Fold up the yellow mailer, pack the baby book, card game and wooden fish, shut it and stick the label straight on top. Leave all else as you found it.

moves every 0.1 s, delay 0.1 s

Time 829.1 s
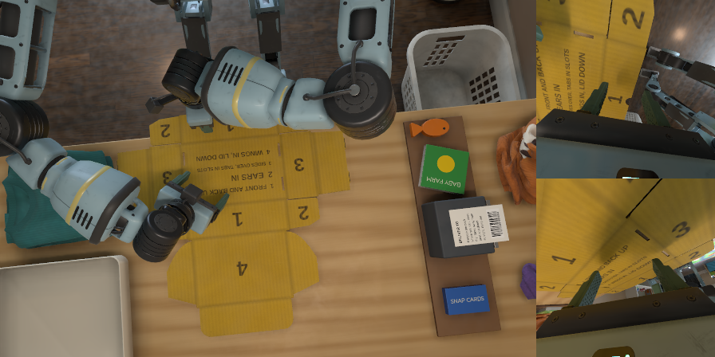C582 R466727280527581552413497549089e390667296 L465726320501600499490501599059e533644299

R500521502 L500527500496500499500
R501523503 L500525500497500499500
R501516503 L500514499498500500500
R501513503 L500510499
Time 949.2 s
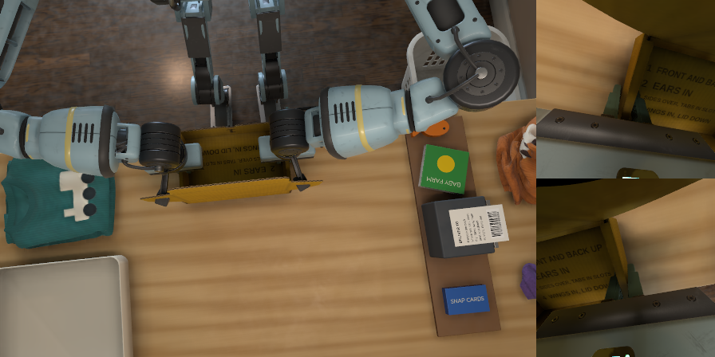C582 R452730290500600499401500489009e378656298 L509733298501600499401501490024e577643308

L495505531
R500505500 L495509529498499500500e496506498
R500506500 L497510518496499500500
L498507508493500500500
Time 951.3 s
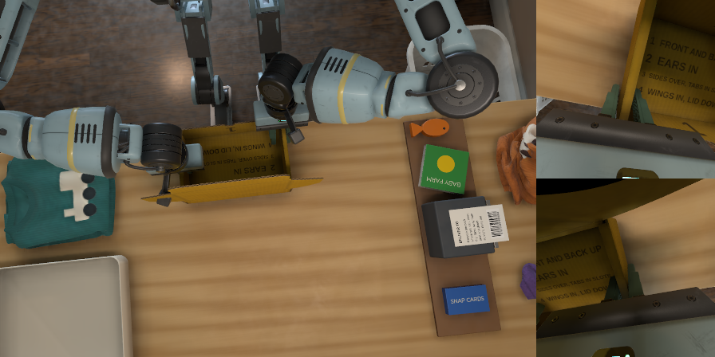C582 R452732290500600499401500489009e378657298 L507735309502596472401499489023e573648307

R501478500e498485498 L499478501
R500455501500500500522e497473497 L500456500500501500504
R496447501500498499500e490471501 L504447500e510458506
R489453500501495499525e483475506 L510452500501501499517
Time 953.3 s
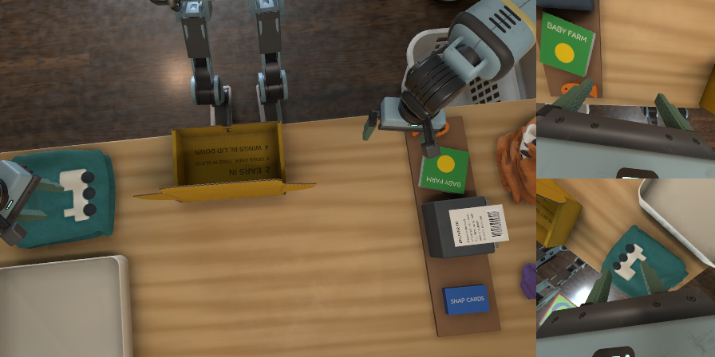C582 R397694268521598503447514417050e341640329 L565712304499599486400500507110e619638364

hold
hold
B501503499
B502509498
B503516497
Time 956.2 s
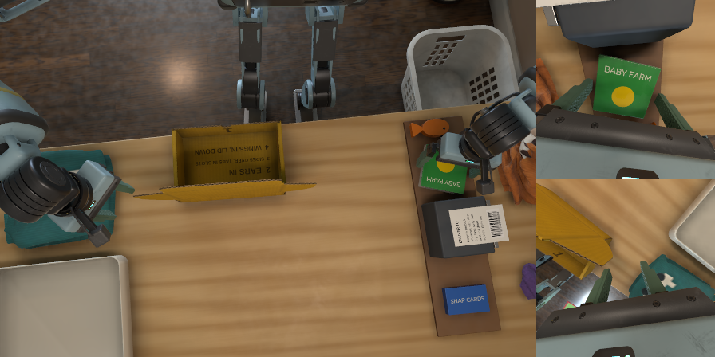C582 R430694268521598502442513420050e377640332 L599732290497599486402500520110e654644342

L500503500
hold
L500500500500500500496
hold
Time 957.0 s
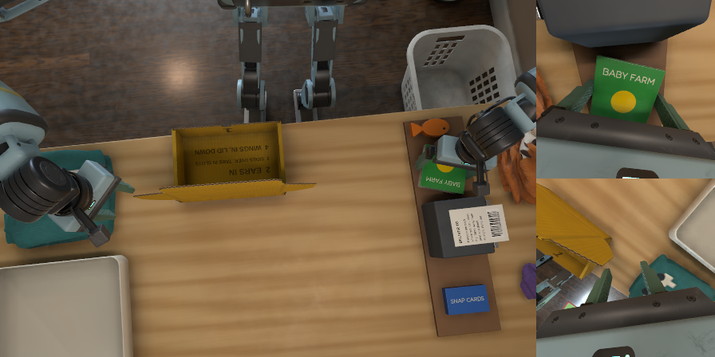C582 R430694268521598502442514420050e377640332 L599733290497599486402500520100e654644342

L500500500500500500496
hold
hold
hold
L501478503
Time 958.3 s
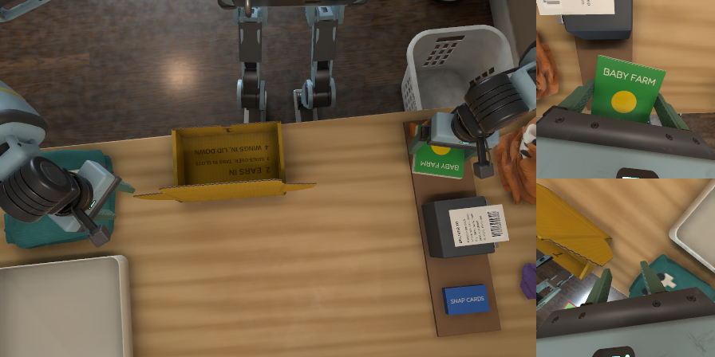C582 R430694268521598502442514420050e377641332 L581708295499599486401500513099e648634331

L446500502500497501500e462493450
L446500502500497501500e456493452
L445499501500497500500e453495455
L445500501500497500500e448499459
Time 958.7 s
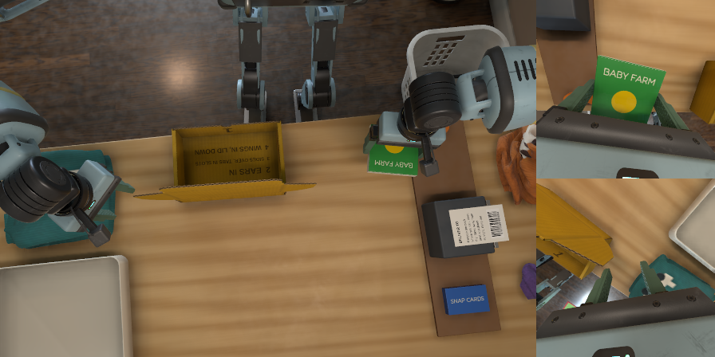C582 R430694268520598502442514420050e377641332 L558708296499599487400500508099e629632310

L445499501500497501500e448500466
L446501501500497501500e447502471
L446500500499497501500e445502476
L446502501500497500500e445505480
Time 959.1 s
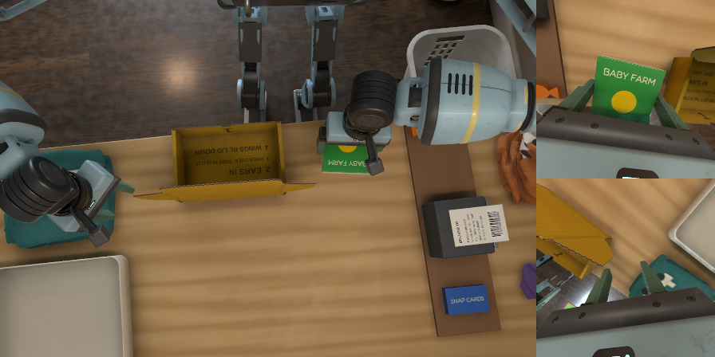C582 R430694268520598502442514420050e377640332 L534708296500599486400500503099e605633296

L446500500500498501500e446504485
L447502500500497501500e447504489
L446501499499497500500e446506493
L446500500500497500500e445505498
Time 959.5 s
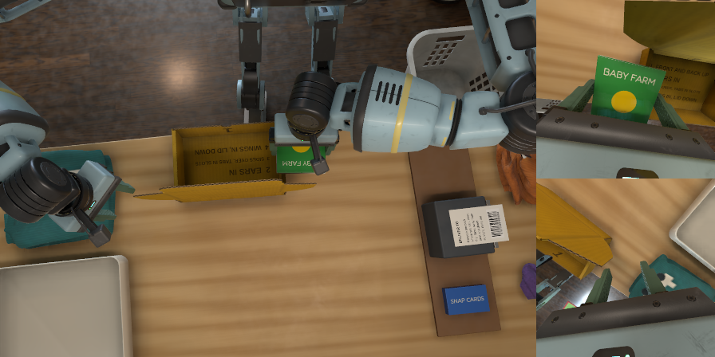C582 R430694268521598502442514420050e377641332 L511709296500599486400500498099e581635291

L446502501500497501500
L446503500500497501500
L450507499500497500500
L463520498
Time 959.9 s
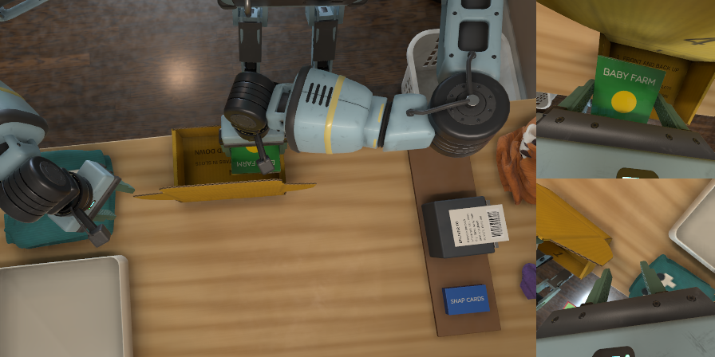C582 R430694268521598502442514420050e377640332 L487710296501599487400500494099e558638293

L478536497
L491545495499500501500
L499546495
L501536497
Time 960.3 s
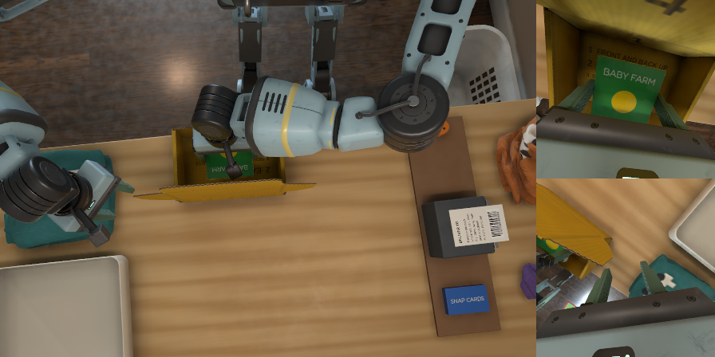C582 R430694268521598502442514420050e377640332 L478726295501599486400500492099e551649295

L501523499500500500510
L501511500
hold
hold
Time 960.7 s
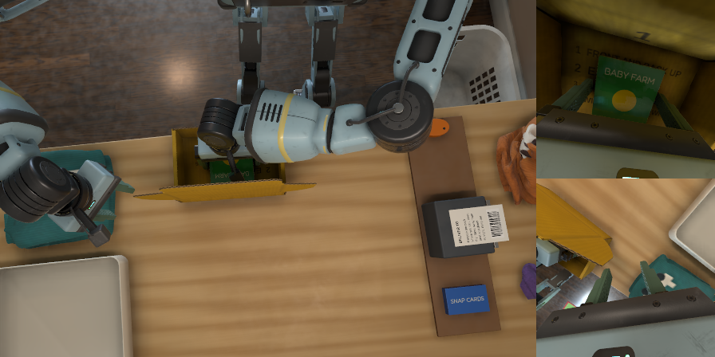C582 R430694268521598502442513420050e377640332 L479734294501599486400500492109e550653296

hold
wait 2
L500477503
L500454506
L504445507
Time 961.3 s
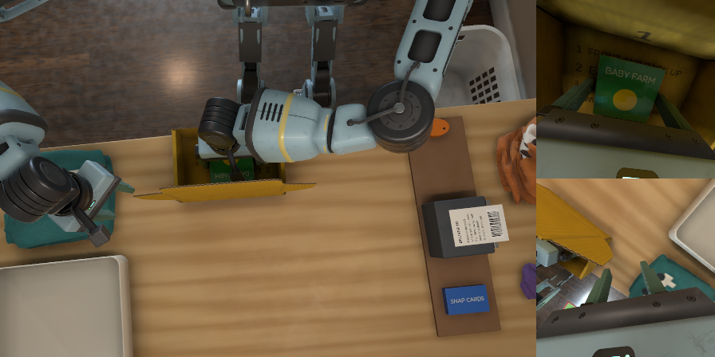C582 R430694268521598502442514420050e377640332 L479728295501599486400500492109e551647295

L512451507
L530468504
L547487501
L556496499
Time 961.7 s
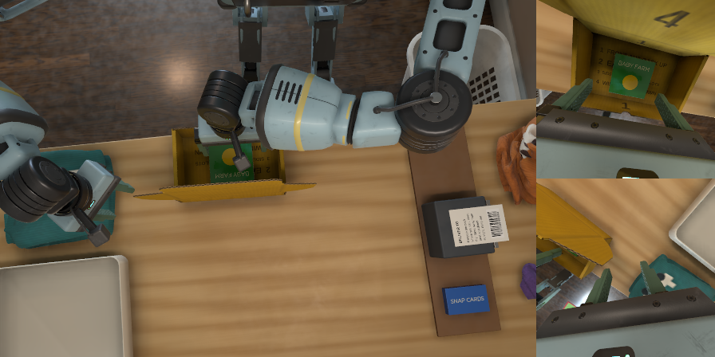C582 R430694268521598502442514420050e377640332 L487710297501599486400500493109e564638292

L557498498
L556499498
L556499499e555492504
L556499498e554491509
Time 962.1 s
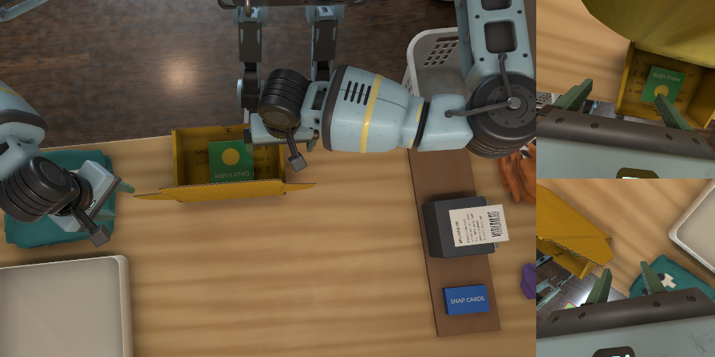C582 R430694268521598502442514420050e377641332 L512709297501599486400500492109e588635292

L556499496e556494513
L554499490e555496517
L554501484e554499521
L550499476e550497524
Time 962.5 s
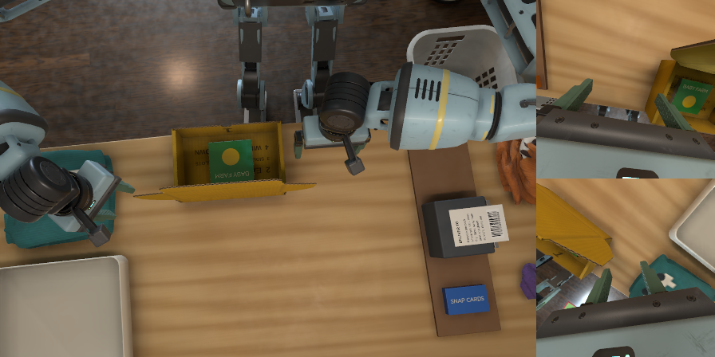C582 R430694268521598502442514420050e377641332 L536709294501599486400500492109e612633299

L547500470e540500523
L543502465500499499500e532502520
L540501461e524502517
L538500458e518501514
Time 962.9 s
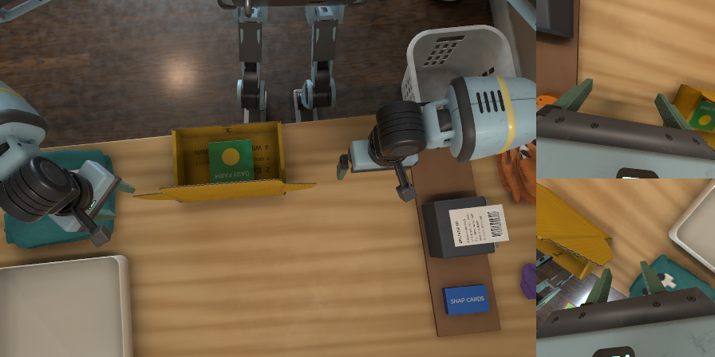C582 R430694268521598502442514420050e377641332 L555709280501599486400500492109e627633308

L537502458e514502511
L536502459e510503508
L537502458e506503505
L537501458
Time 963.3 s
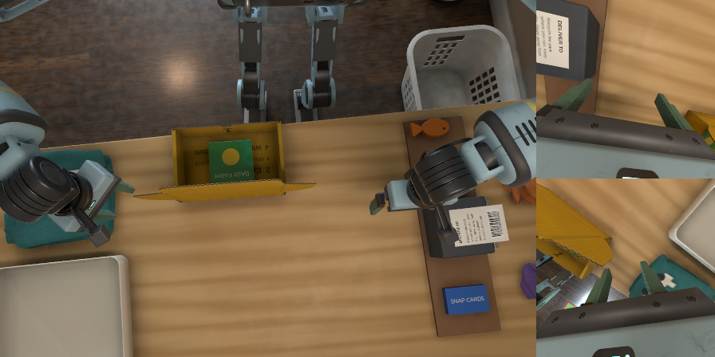C582 R430694268521598502442514420050e377640332 L571710262501599486400500492109e632634312

L537501459
L536502459500500500500
L536502458
L537501458
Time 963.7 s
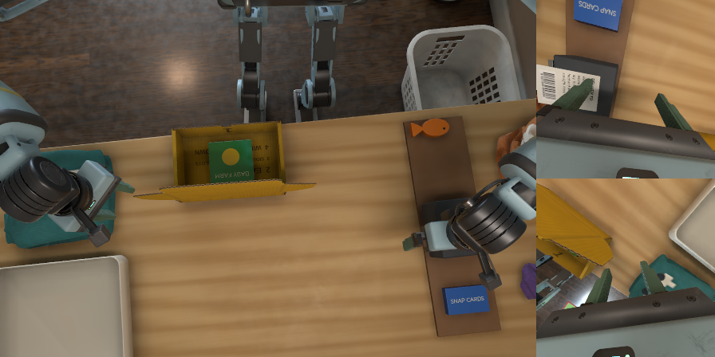C582 R430694268521598502442514420050e377640332 L587711244501599487400500492109e631637311

L536501459
L535501461
L532501463
L522501474
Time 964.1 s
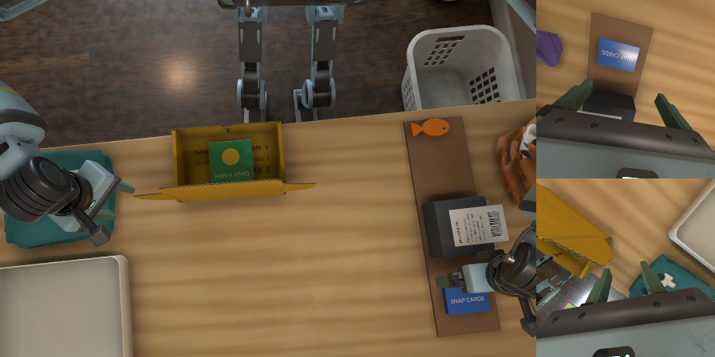C582 R430694268521598502442513420050e377640332 L603711227501599487400500492109e623641305

L509501489
L501499498499499500500
hold
hold
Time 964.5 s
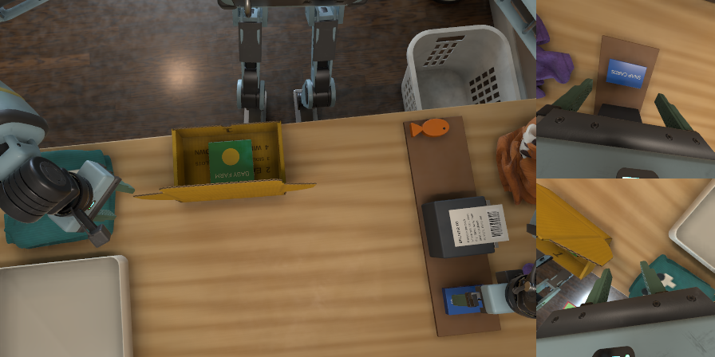C582 R430694268521598502442513420050e377640332 L607712222501599486400500491109e621642304

hold
L500520495
L501539491
L501545492
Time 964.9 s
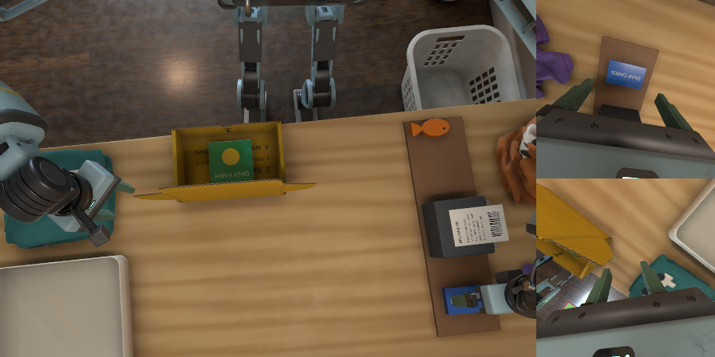C582 R430694268521598502442513420050e377640332 L607717221501599486400500491109e618647302

L501537492
L501528495
L500520498
L500511499
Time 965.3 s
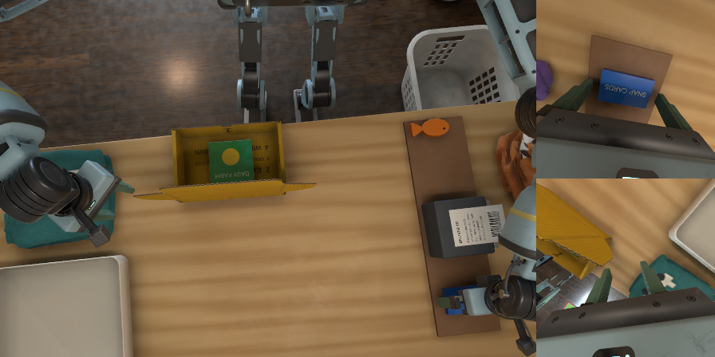C582 R430694268521598502442514420050e377640332 L608732218501599486400500491109e611655299

hold
hold
L500500500500500500497
hold
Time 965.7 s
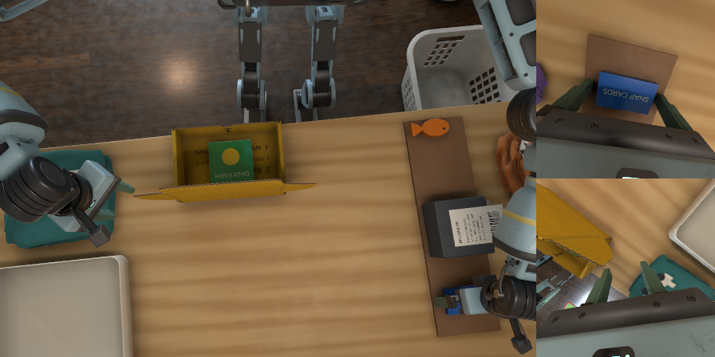C582 R430694268521598502442514420050e377640332 L608734218501599486400500491109e610656299

L500500500500500500497
hold
L500500500500500500497
hold
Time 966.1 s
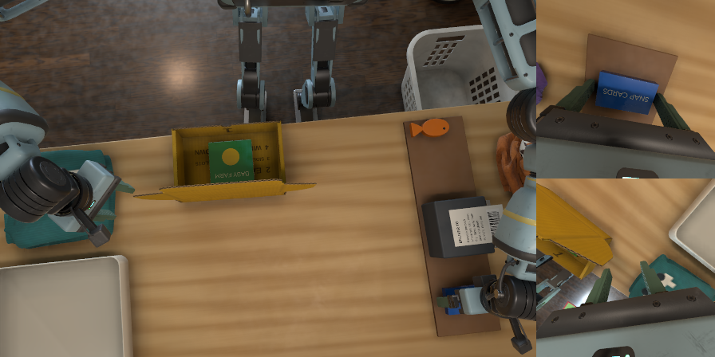C582 R430694268521598502442514420050e377640332 L608734218501599486400500491101e610656299

L500500500500500500497
hold
L500500500500500500497
hold
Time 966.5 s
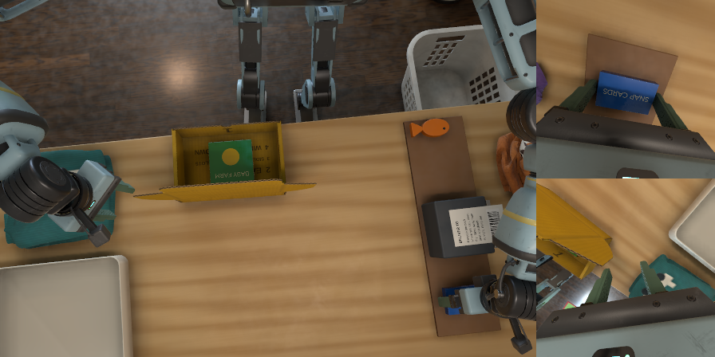C582 R430694268521598502442514420050e377640332 L608734218501599486400500491095e610656299

L500500500500500500497
hold
L500500500500500500497
hold
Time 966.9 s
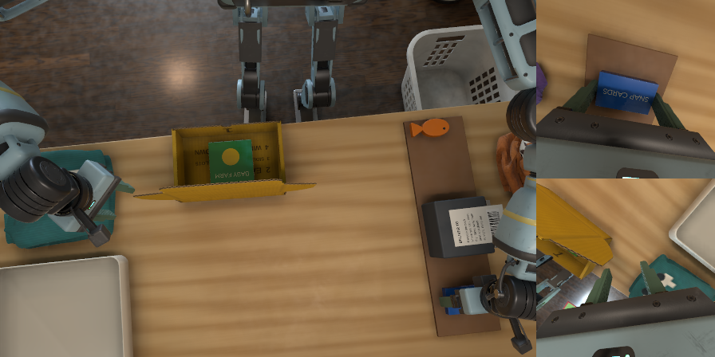C582 R430694268521598502442514420050e377640332 L608734218501599486400500491089e610656299

L500500500500500500497
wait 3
L500477500
L500454500
L499443502
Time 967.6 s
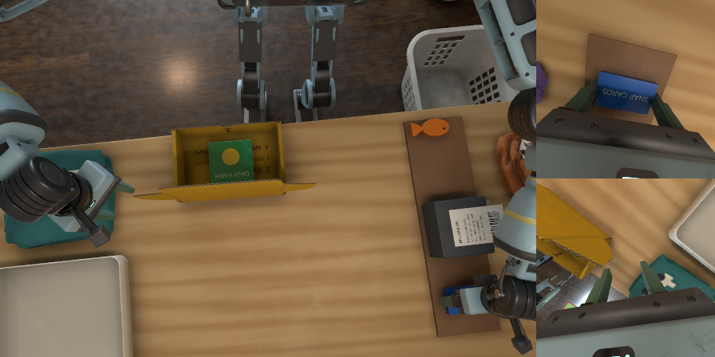C582 R430694268521598502442514420050e377640332 L608727217501599486400500491089e614650300

L494450508e517467505
L484465518
L476483529
L470494537
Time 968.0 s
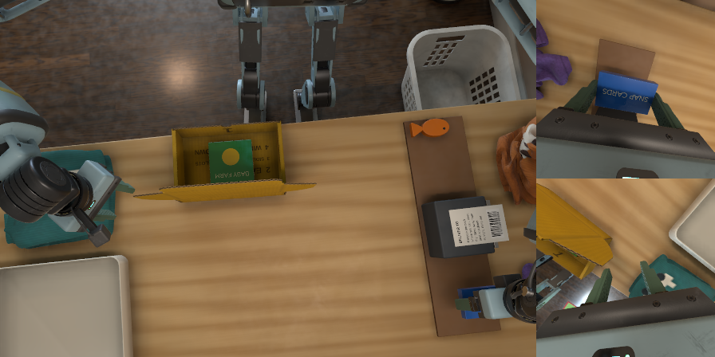C582 R430694268521598502442514420050e377640332 L603709223501599486400500491089e623639305

L467498540
L465500541
L464500540
L464500541
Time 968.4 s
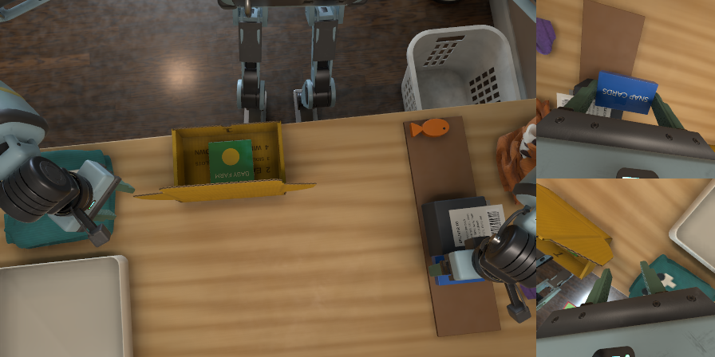C582 R430694268521598502442514420050e377640332 L589708240501599486400500491089e631635311

L465501541501501500500
L465500542e500493501
L464500541e498492499
L464500541500500500500
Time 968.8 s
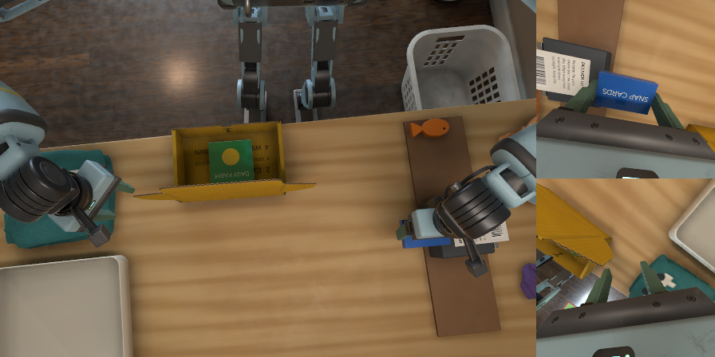C582 R430694268521598502442514420050e377640332 L573708258501599486400500491089e631633312

L464501542
L465499541
L465500541
L463500539e479496485
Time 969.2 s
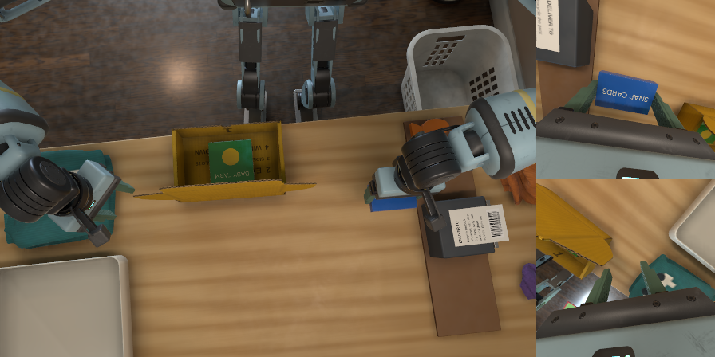C582 R430694268521598502442514420050e377641332 L558708276501599486400500491089e626632308

L460501536e471496481
L456501530e463498478
L452501525e456500477
L449501516500501500500
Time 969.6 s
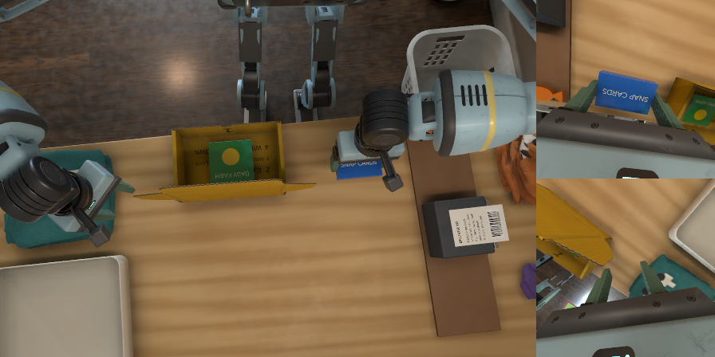C582 R430694268521598502442513420050e377640332 L543708290501599486400500491089e616631301

L447501508
L446502502
L445501498
L446502496
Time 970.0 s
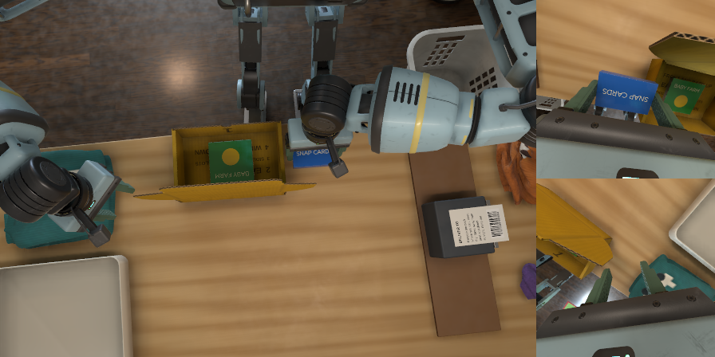C582 R430694268521598502442514420050e377640332 L517709294502599486400501492089e587634292

L446502495500500501500e449504497
L446502495
L447501495
L452509495
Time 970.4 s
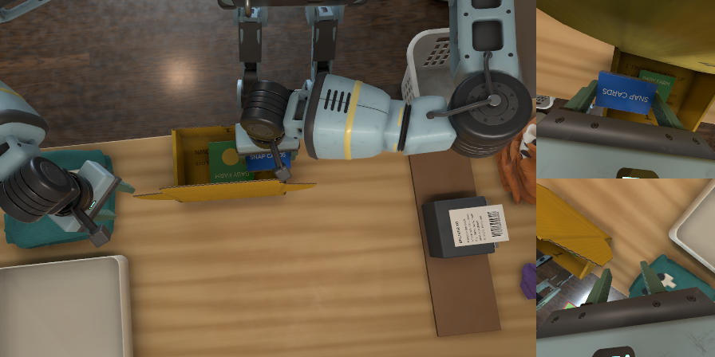C582 R430694268521598502442514420050e377641332 L494710292502599486400501492089e564636292

L460521495
L474533494
L490542494
L500539495
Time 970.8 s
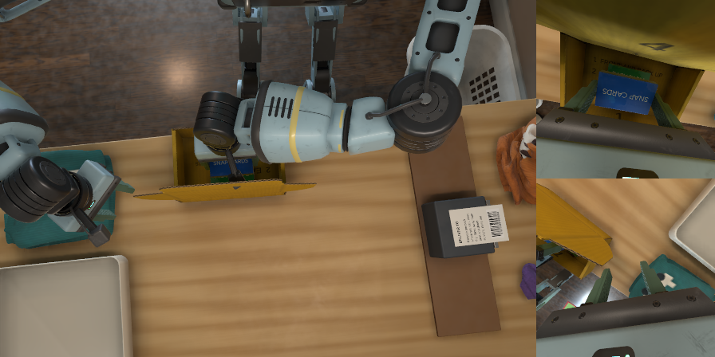C582 R430694268521598502442514420050e377641332 L479720290502599486400500492089e552646295

L502528497500501500514
L501514499
L500505501
hold
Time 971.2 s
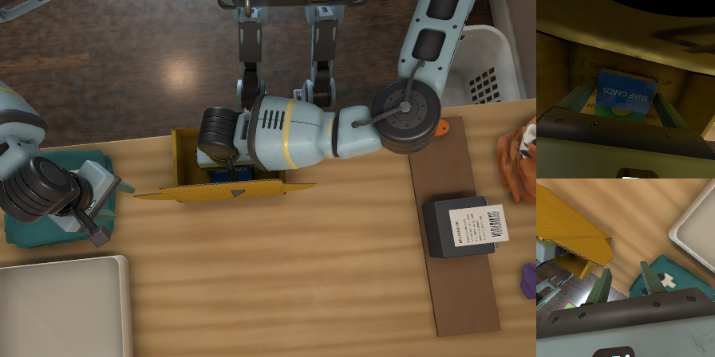C582 R430694268521598502442514420050e377641332 L479730289501599486400501493103e551650295

hold
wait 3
L501499499
hold
hold
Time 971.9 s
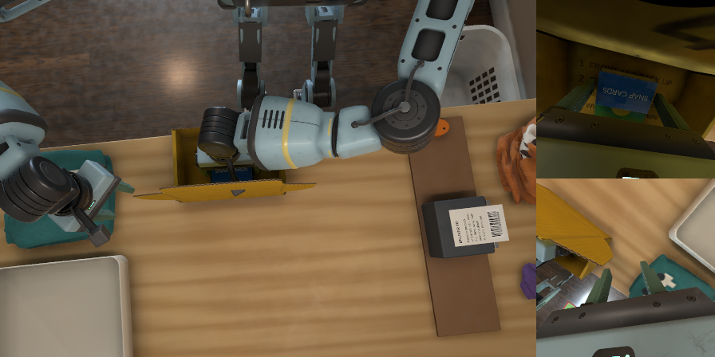C582 R430694268521598502442514420050e377641332 L479730289501599486400500493103e551650295

hold
L499477504
L501455507
L513453509501500501500
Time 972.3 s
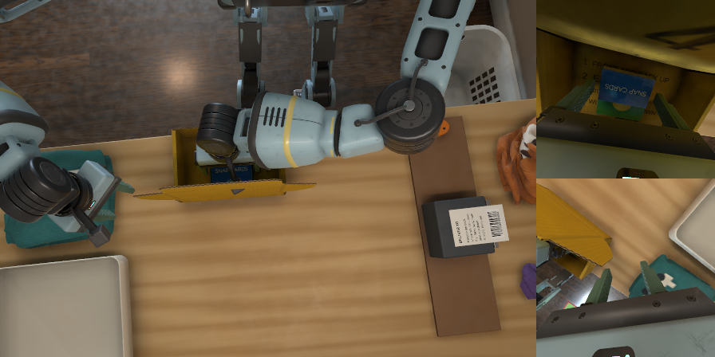C582 R430694268521598502442514420050e377641332 L479720290501599486400500493103e553644294

L527465510
L541480510503499500500
L550494511504499500500
L555501511504499500500e554494496
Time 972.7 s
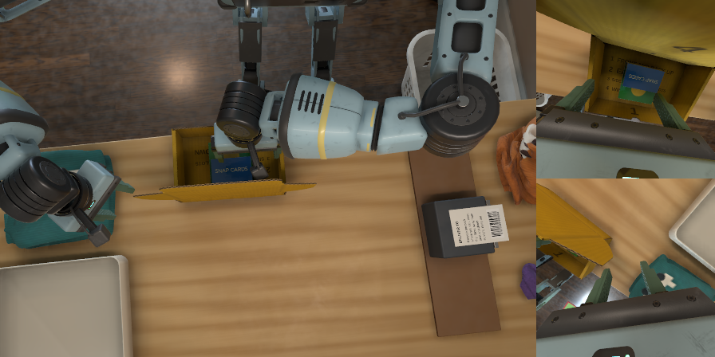C582 R430694268521598502442514420050e377641332 L495710295500599490400499492103e569638291

L557502511504500500500e554494500
L556501511505500500500
L556501511505499500500
L556502511504499499500
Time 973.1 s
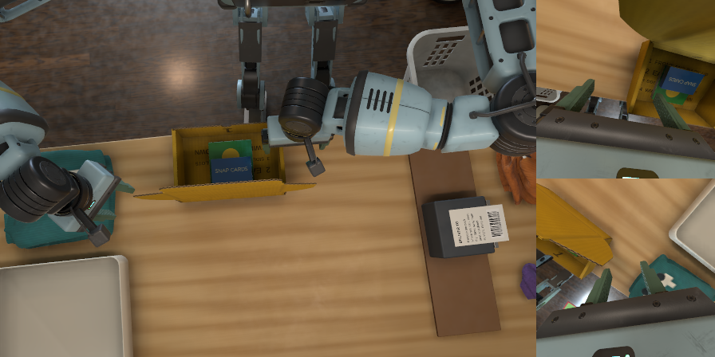C582 R430694268521598502442514420050e377641332 L519711300499600496400499491103e594636293

L555502511504500499500
L555501511505500500500e556499522
L556501511505499500500e556497527
L556501511504499500500e556498533
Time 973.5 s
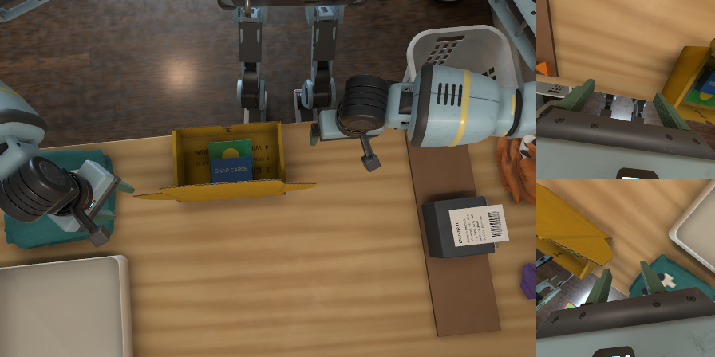C582 R430694268521598502442513420050e377640332 L543711304499600502400499491103e618635302

L556501511504500500503e553500538
L555499511504500500500
L555501512504499499500
L555500510504499499500
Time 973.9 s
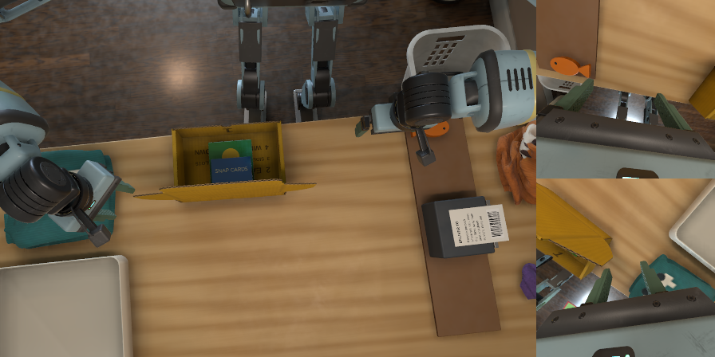C582 R430694268521598502442514420050e377641332 L567711309498600507401499490106e641636321

L556501511504499499500
L555500511504500500500
L552500511504500500500e525505556
L532500507
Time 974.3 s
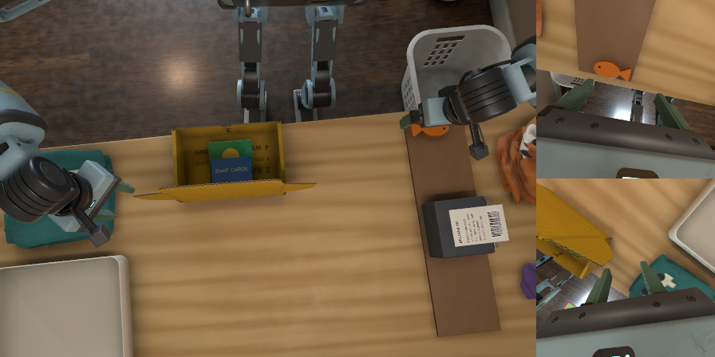C582 R430694268521598502442514420050e377641332 L590711314498599513401499490106e655639346

L511500502
hold
hold
hold
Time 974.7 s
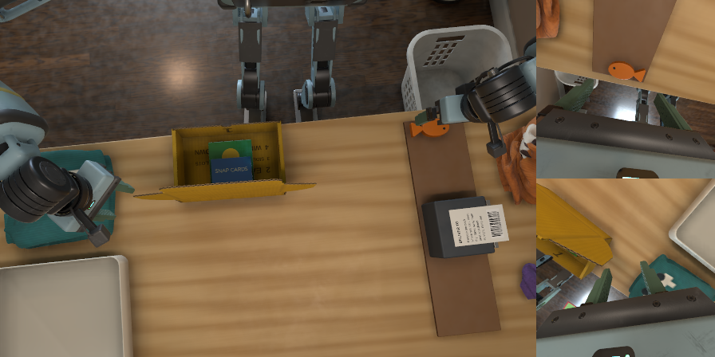C582 R430694268521598502442514420050e377641332 L593711315498599514401500489106e656639349

hold
L500520501
L500539503
L501543502
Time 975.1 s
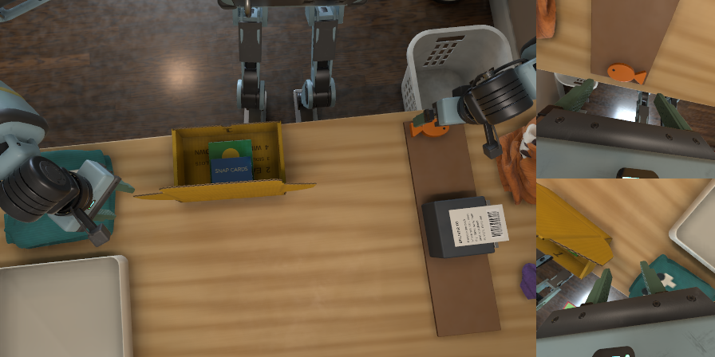C582 R430694268521598502442514420050e377641332 L593719315499599514401500489106e656642347

L501535499
L500527498
L500520498
L500511498
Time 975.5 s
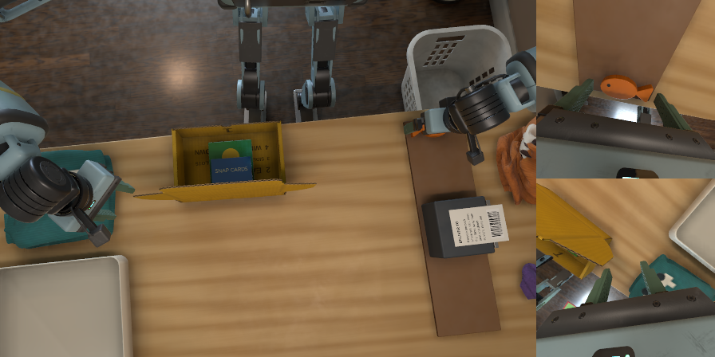C582 R430694268521598502442514420050e377641332 L593731315499599514401500489106e655645344

hold
L500500500500500500500
L500499500500500500497
hold
